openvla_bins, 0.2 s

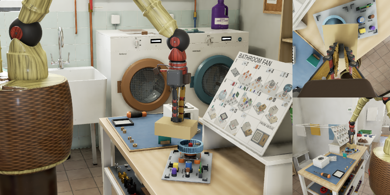R 112 69 1551, 0 97 25, -40 23 -89, 13. Base. Camera 616, 0 -97 -24

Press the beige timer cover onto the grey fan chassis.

136 136 92 128 111 124 1 128 128 128
